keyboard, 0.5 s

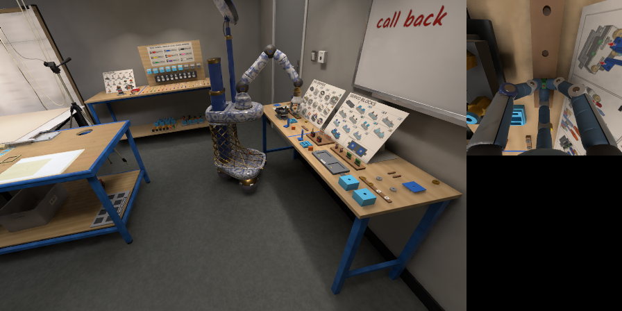R 485 642 1645, 0 100 1, 95 0 -32, 5, tips 0 -12 146, 9 6 147, -7 4 146. Base. Camera 1392, -5 53 85, 100 9 0

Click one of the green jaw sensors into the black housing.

> a1 r21 w1 x5 index -1 -3 0 middle 2 -1 -1
